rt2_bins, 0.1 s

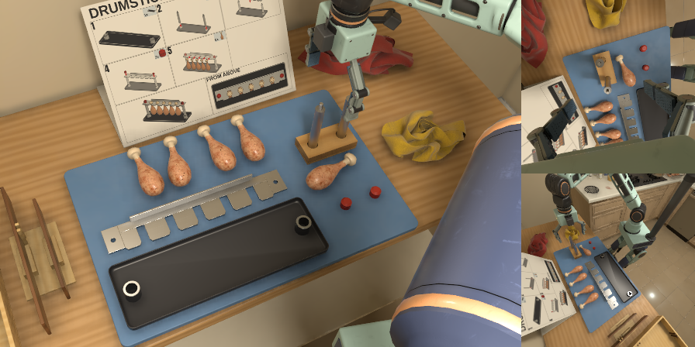R 526 82 207, 0 1 -100, -97 -25 0, 138. Base. Camera -194 403 1037, 55 -15 -82, -18 -98 6

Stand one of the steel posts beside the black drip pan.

0 128 130 124 128 128 128 74 128 128 128
